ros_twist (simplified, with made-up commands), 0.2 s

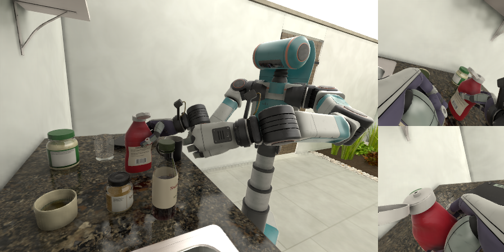R 681 -300 135, 82 -23 -53, -27 -96 0, 51, tips 14 13 122, 21 80 123, 4 79 123, -13 77 120, -28 76 107. L 676 -90 194, -39 -79 -47, -90 44 0, 0, tips 22 -45 80, 18 -50 119, 6 -37 88, -9 -31 78, -20 -32 71. Camera 1064 166 355, -80 -54 -26, -58 81 7

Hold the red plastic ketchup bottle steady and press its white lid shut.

right_twist: {linear: {x: -0.084, y: 0.214, z: -0.006}, angular: {x: 0.00, y: 0.00, z: 0.00}}
right_gripper: {position: 0.037}
right_thumb: {thumb_x: 0.000, thumb_y: 0.000, thumb_z: 0.000}
right_index: {index_x: 0.000, index_y: 0.000, index_z: 0.000}
right_middle: {middle_x: 0.000, middle_y: 0.000, middle_z: 0.000}
right_ring: {ring_x: 0.000, ring_y: 0.000, ring_z: 0.000}
right_little: {little_x: 0.000, little_y: 0.000, little_z: 0.000}
left_twist: {linear: {x: -0.001, y: 0.001, z: 0.001}, angular: {x: 0.00, y: 0.00, z: 0.00}}
left_gripper: {position: 0.000}
left_thumb: {thumb_x: 0.000, thumb_y: 0.000, thumb_z: 0.000}
left_index: {index_x: 0.000, index_y: 0.000, index_z: 0.000}
left_middle: {middle_x: 0.000, middle_y: 0.000, middle_z: 0.000}
left_ring: {ring_x: 0.000, ring_y: 0.000, ring_z: 0.000}
left_little: {little_x: 0.000, little_y: 0.000, little_z: 0.000}
